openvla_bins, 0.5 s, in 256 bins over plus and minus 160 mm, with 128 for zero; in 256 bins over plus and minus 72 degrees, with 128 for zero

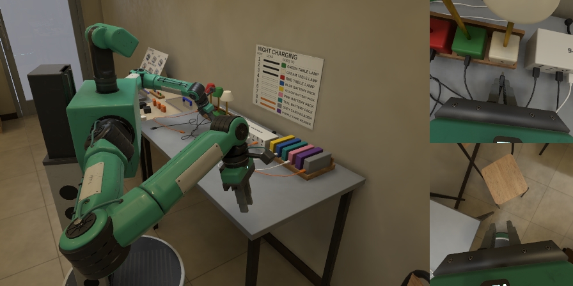R 81 159 811, 23 91 35, -40 41 -82, 25. L -9 -128 1723, 41 66 63, 54 38 -75, 10. Base. Camera 723, 1 -89 -45

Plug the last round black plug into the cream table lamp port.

128 128 128 128 128 128 58 131 130 132 128 128 128 0 128 128 128
